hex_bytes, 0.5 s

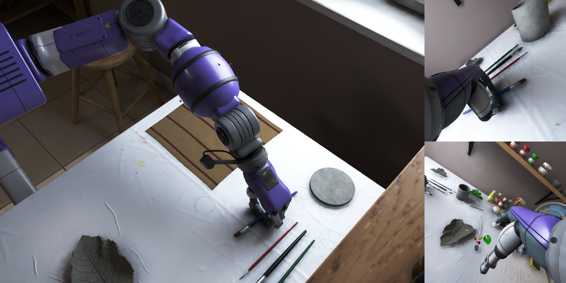R -357 526 296, 0 100 0, 63 0 -77, 96, tips 15 -12 123, 21 106 124, 4 106 125, -13 107 122. L 115 806 428, 4 100 -4, -66 5 75, 0, tips 18 -36 106, 19 -53 108, 6 -44 71, -10 -40 63. Base. Camera 1552, 0 78 62, 100 0 0

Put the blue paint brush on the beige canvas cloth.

8008008008008008000008008008008008008008008008008008008007FA802786800800800FFF8008008008008008008007FF7D98007F37D9800800800
